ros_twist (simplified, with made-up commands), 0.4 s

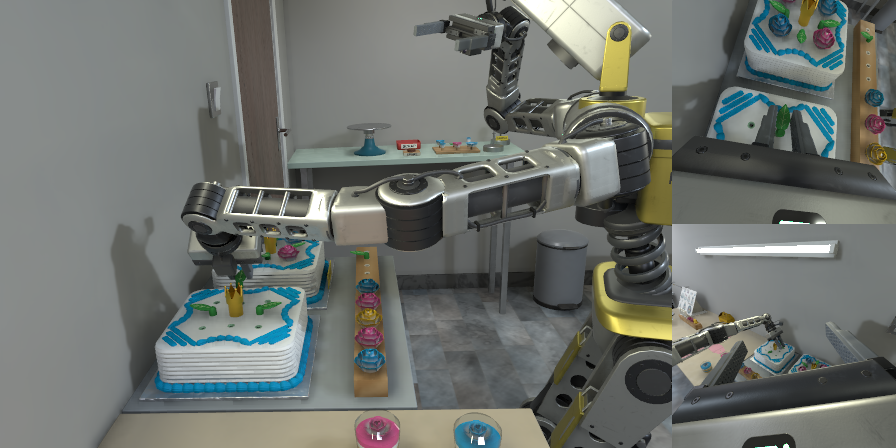R 353 -71 1360, 57 82 -9, 80 -53 27, 110. L 621 310 982, 22 -62 -75, -94 -34 0, 20. Base. Camera 114 1044 1344, 38 -87 -31, -92 -38 -5

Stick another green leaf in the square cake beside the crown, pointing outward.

right_twist: {linear: {x: 0.000, y: 0.000, z: 0.000}, angular: {x: 0.00, y: 0.00, z: 0.00}}
right_gripper: {position: 0.110}
left_twist: {linear: {x: -0.001, y: 0.002, z: -0.016}, angular: {x: 0.01, y: -0.01, z: -0.05}}
left_gripper: {position: 0.018}
cmd_vel: {linear: {x: 0.000, y: 0.000}, angular: {z: 0.000}}
